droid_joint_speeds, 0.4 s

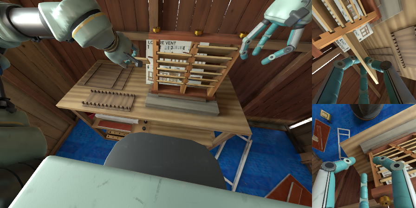R joints 131 40 -107 86 -106 129 143, 485 -259 385, 0 -1 -100, 82 58 -1, 49, tips 0 -32 147, 28 16 147, -28 16 147. L joints 116 48 -90 134 -145 108 -128, 500 192 329, 72 0 -69, -69 0 -72, 12, tips 0 10 148, 13 -9 147, -13 -9 147. Torso joints 294. Base. Camera 99 12 561, 60 10 -80, 16 -99 0

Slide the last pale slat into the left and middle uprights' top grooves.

[0.00, 0.00, 0.00, 0.00, 0.00, 0.00, 0.00, 0.66, 0.000, 0.000, 0.000, 0.000, 0.000, 0.000, 0.000, 0.000, 0.000, 0.23, -0.64, 0.08, -0.41, 0.18, 0.19, 0.11, 1.00, 0.000, 0.000, 0.000, 0.000, 0.000, 0.000, 0.000, 0.000, 0.000, 0.000, 0.000, 0.000, 0.000]
